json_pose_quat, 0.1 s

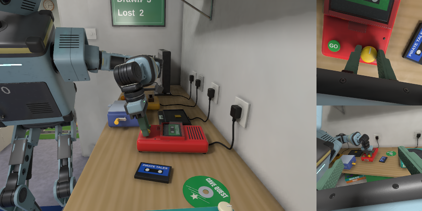R 442 -90 424, -9 99 -7, 99 10 8, 110. L 343 498 72, 6 25 -97, 96 -28 -1, 31. Camera 912 408 366, -92 22 -33, 23 97 0
{"right": {"position": [0.442, -0.090, 0.424], "rotation": [0.485, -0.470, -0.560, -0.479], "gripper": 0.110}, "left": {"position": [0.343, 0.498, 0.072], "rotation": [0.082, -0.794, -0.594, -0.102], "gripper": 0.031}}

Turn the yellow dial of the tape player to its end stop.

{"left": {"rotation": [0.079, -0.806, -0.577, -0.103], "gripper": 0.027}}
